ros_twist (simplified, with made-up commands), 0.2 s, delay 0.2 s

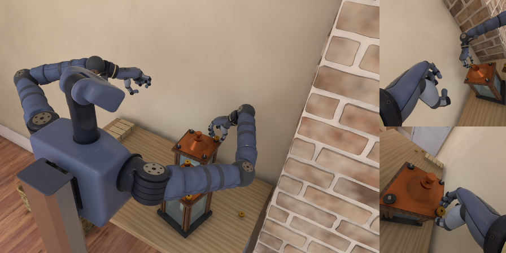R 621 -201 1077, 0 4 -100, 20 98 4, 34, tips 15 23 124, 23 71 126, 6 71 125, -9 40 65, -22 39 59. L 479 115 1282, 33 -34 -88, -62 63 -47, 18, tips 17 -24 106, 17 -70 108, 6 -44 74, -10 -40 66, -21 -39 60. Base. Camera -450 -606 1994, 71 36 -61, 51 -86 7

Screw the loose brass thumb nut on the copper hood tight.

right_twist: {linear: {x: 0.000, y: 0.000, z: 0.000}, angular: {x: 0.02, y: -0.01, z: 0.83}}
right_gripper: {position: 0.034}
right_thumb: {thumb_x: 0.000, thumb_y: 0.000, thumb_z: 0.000}
right_index: {index_x: 0.000, index_y: 0.000, index_z: 0.000}
right_middle: {middle_x: 0.000, middle_y: 0.000, middle_z: 0.000}
right_ring: {ring_x: 0.000, ring_y: 0.000, ring_z: 0.000}
right_little: {little_x: 0.000, little_y: 0.000, little_z: 0.000}
left_twist: {linear: {x: 0.000, y: 0.000, z: 0.000}, angular: {x: 0.00, y: 0.00, z: 0.00}}
left_gripper: {position: 0.018}
left_thumb: {thumb_x: 0.000, thumb_y: 0.000, thumb_z: 0.000}
left_index: {index_x: 0.000, index_y: 0.000, index_z: 0.000}
left_middle: {middle_x: 0.000, middle_y: 0.000, middle_z: 0.000}
left_ring: {ring_x: 0.000, ring_y: 0.000, ring_z: 0.000}
left_little: {little_x: 0.000, little_y: 0.000, little_z: 0.000}
cmd_vel: {linear: {x: 0.000, y: 0.000}, angular: {z: 0.00}}
